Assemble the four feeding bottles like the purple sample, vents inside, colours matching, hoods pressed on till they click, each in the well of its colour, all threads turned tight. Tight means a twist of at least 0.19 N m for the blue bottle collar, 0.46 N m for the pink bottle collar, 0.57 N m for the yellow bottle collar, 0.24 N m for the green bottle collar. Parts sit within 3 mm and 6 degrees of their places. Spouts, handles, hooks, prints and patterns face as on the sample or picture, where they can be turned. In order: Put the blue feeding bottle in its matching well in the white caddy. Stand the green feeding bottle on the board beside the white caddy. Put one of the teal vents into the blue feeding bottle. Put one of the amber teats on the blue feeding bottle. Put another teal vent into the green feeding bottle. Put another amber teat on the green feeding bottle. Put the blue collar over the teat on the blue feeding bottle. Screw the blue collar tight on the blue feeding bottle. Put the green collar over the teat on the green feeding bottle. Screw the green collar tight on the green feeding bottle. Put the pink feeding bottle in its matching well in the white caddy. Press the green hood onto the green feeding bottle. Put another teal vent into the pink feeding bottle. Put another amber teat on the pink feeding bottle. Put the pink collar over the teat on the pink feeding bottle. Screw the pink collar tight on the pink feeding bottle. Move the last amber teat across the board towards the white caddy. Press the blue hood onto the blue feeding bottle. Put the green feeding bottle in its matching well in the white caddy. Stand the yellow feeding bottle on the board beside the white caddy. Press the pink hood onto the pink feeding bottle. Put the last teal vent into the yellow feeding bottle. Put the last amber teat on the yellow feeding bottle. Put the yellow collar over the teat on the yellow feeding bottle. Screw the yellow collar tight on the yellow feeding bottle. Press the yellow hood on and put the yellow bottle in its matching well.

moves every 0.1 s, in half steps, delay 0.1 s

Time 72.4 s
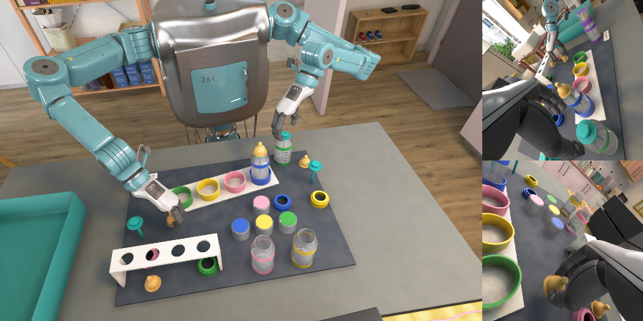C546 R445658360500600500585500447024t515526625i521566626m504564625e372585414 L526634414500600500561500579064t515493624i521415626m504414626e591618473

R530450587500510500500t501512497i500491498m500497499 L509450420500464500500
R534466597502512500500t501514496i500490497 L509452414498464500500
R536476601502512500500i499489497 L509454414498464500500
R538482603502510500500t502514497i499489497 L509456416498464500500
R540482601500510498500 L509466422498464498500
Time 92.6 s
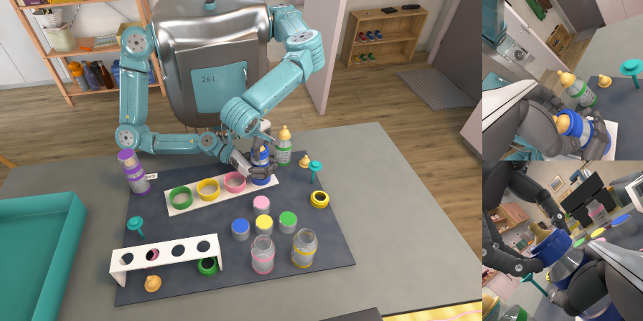C546 R516661401599515507507501400004t516528621i524552621m505543621e398659439 L506644401500600500466500406047t514485624i521424626m504423625e537587433

Lt500502500i500499500m500499500
Lt500503500i500498500m500498500
Lt501507500i500492500m500492500
R500500500 Li500489500m500489500
Lt501503500i500492500m500492500
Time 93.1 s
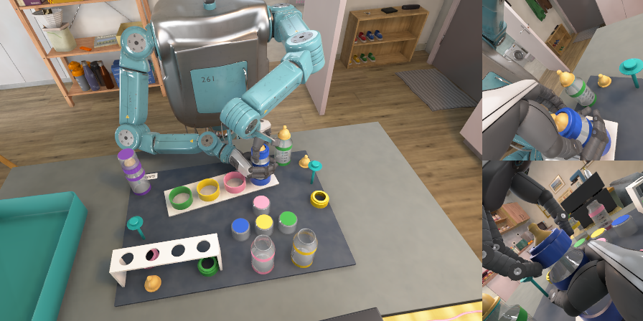C546 R516661401599516507507500400004t515528621i524552621m505543621e398659439 L506645401500600500466500406061t515491624i521416626m504416625e536587433

Li501499500m500499500
Rt505533486 L498500500500474500500t500499500m500503500
L498500502500434500500i500503500
L500500502500404500500e550510507
L502500500500396500500
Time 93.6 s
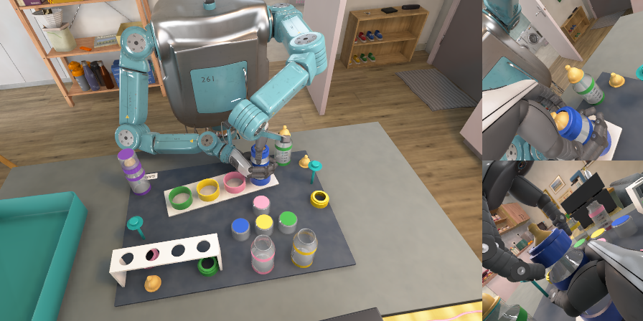C546 R516661401599516507507500400003t516529621i524551621m505543621e398659439 L506645401500600499505499400061t515491624i521415626m504415625e542589433

L500500500502396500500
L498500500500394502500
L500498500500394502500e597494540
L500498500500394502500
L500500500500396500500e587482552
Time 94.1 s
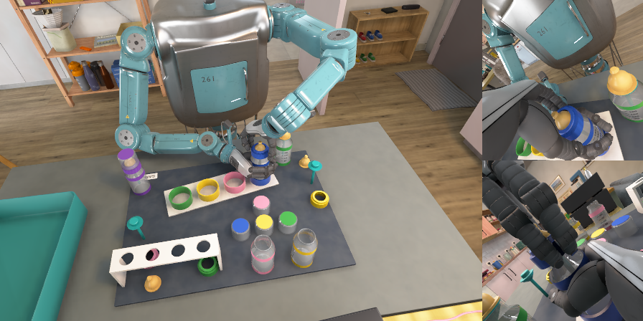C546 R516661401599516507507500400004t516529621i524551621m505543621e398659439 L506645401501600500584499446061t515491624i521415626m504415625e565589442

L500500500500396500500
L500500498500394500500e563460555
L500500498498394502500e543434551
Rt505533487i495484492 L500498500498406502500
L498498502500424502500
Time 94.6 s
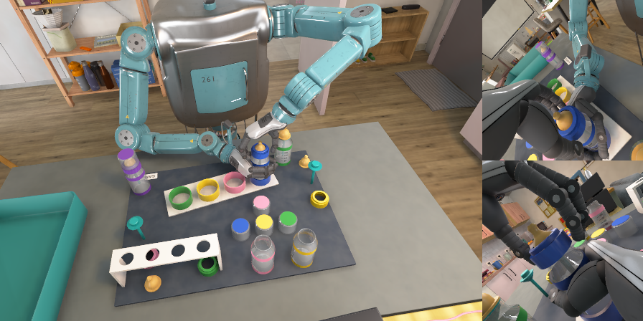C546 R516661401599516507507500400003t516529621i524551621m505543621e398659439 L506645401501600500594499535061t515491624i521416626m504415625e578576454

L498500500500434502500
Rt505533487i497486494 L498500498500440500500e440394507
L500498498500448500500e424396503
L502500500500456500500e440430503
L502502502502460502500
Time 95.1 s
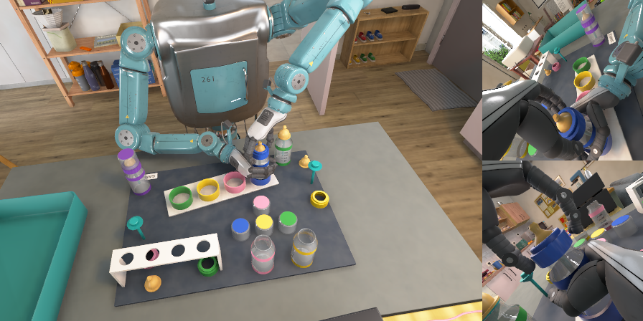C546 R516661401599516507507500400003t517528621i522551620m505543621e398659439 L506644401501600500565500576061t515491624i521416626m504415625e565553457

R502500500 L500502500502460502500e516518498
L500498498500456500500e534542493
L500498498498436498500
L502498498498412500500
L500500498498398500500
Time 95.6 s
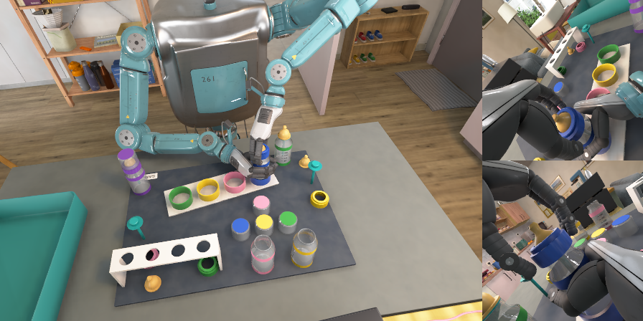C546 R517661401599516507507500400003t517528621i522551620m505543621e398659439 L506645401500600500518500598061t515491624i521416626m504415625e567559453

L502500498500394500500e427496457
L502500498500392500500e429516451
L500500500500398500500e447544451
L500502502500432500500
L502502502500472498500e486522484
